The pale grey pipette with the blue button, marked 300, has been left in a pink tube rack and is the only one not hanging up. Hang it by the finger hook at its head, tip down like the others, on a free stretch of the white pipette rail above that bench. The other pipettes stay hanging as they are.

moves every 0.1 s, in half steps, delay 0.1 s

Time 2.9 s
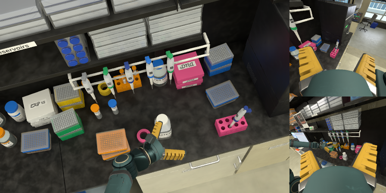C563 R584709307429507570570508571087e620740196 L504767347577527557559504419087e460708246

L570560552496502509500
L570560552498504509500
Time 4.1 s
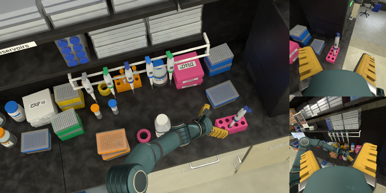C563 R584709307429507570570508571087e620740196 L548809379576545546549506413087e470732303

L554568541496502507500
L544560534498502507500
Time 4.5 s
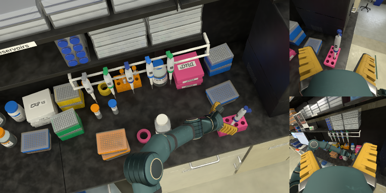C563 R584709308429507570570508571087e620740196 L560823387575550543547506412087e480744314

L516526512
L508516506
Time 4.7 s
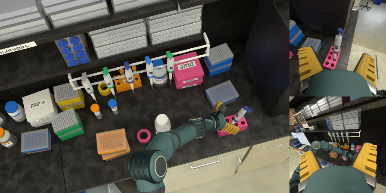C563 R584709308429507570570508571087e620740196 L562826389575551542546506411087e483748317

L503506503
hold
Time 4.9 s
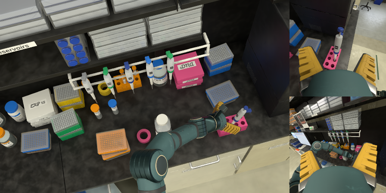C563 R584709307429507570570508571087e620740196 L563827390575551543546506412087e484750318

hold
L502504501500500500474
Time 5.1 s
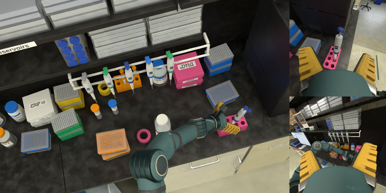C563 R584709307429507570570508571087e620740196 L563828390575551543547506412087e484750319

L514516507500498500500
L526532514500496500500
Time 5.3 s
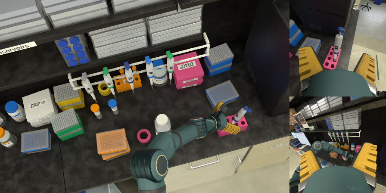C563 R584709307429507570570508571087e620740196 L563828390575551543547506412087e484750319

L539542521500492500500
L545546523500492500500
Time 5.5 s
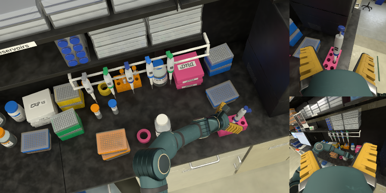C563 R584709307429507570570508571087e620740196 L567832392574551544548506413077e486754321

L544540524500494500500
L535530522
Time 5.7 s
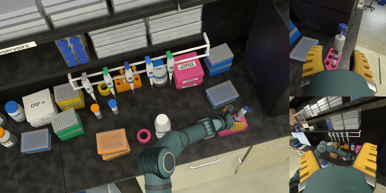C563 R584709308429507570570508571087e620740196 L572837394573551546551506414062e489759323

L523518515
L513508509
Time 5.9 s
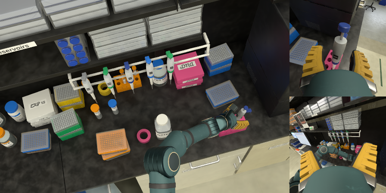C563 R584709308429507570570508571087e620740196 L575840396572551547551506414062e493763325

L505502505
hold
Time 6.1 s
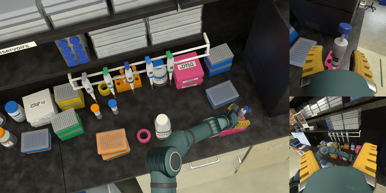C563 R584709307429507570570508571087e620740196 L576841397572551547551506414062e494765325

hold
L500500500500500500460
L500500500500500500460
L500500500500500500460
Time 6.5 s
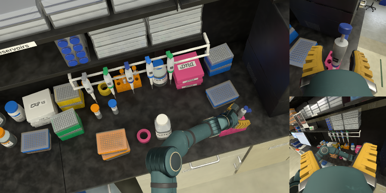C563 R584709307429507570570508571087e620740196 L576841397572551547551506414062e495765326

hold
L500500500500500500460
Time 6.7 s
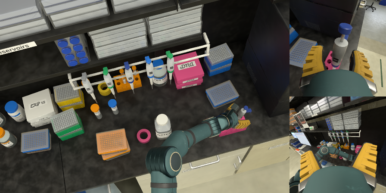C563 R584709307429507570570508571087e620740196 L576841397572551547551506414057e495765326

L500500500500500500466
hold
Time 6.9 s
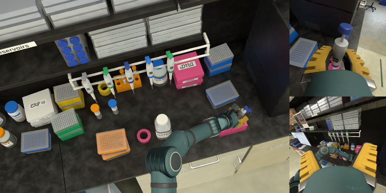C563 R584709307429507570570508571087e620740196 L576841397572551547551506414025e495765326

hold
hold
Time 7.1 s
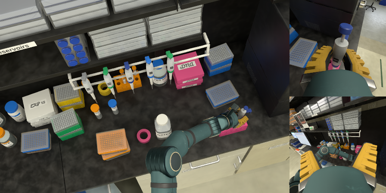C563 R584709307429507570570508571087e620740196 L576841397572551547551506414024e495765326

hold
hold
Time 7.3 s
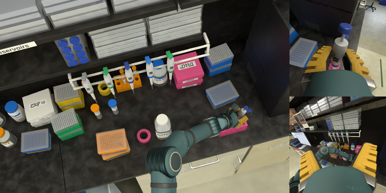C563 R584709307429507570570508571087e620740196 L576841397572551547551506414023e495765326

L502498499
L502494499
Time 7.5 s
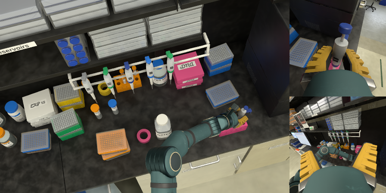C563 R584709307429507570570508571087e620740196 L576841397572551547551506414023e495765326

L502482499
L504468501
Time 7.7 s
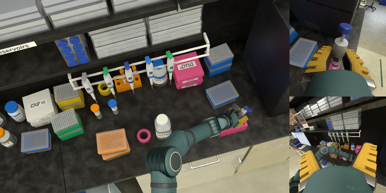C563 R584709308429507570570508571087e620740196 L576840397572551547551506414023e495765325

L507446502
L507430502
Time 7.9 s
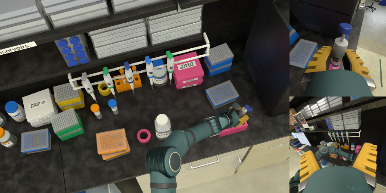C563 R584709308429507570570508571087e620740196 L577837397572551547551506414023e494763325

L507422502499496502500
L507422502499490504500
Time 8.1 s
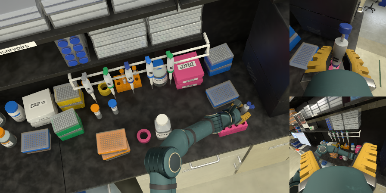C563 R584709308429507570570508571087e620740196 L578830398572551547551506414023e494758323

L504432501496480507500
L496446501492470510500e495464481
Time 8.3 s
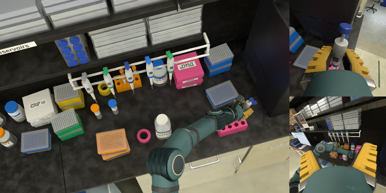C563 R584709307429507570570508571087e620740196 L579821398570552549554506416023e497751320

L490448503492464510500e480478489
L484452502492464510500e493472483
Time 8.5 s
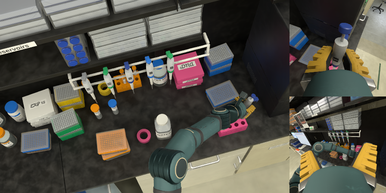C563 R584709307429507570570508571087e620740196 L578815398563555555563506422023e497747317

L484450500494462508500
L483452498494462508500
